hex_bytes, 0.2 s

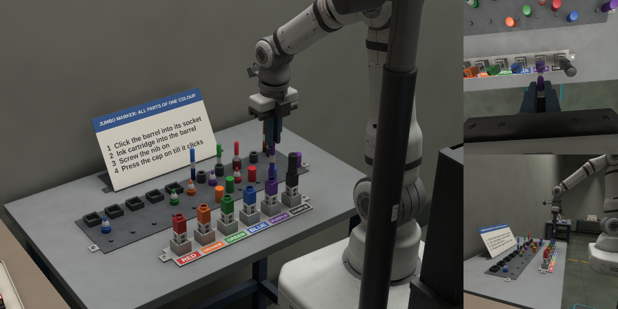R 91 825 1521, 0 100 0, 81 0 59, 12. Base. Camera 1036, 0 49 87, 100 1 0

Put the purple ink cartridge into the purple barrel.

80C7FE86A800800800EAB800800800
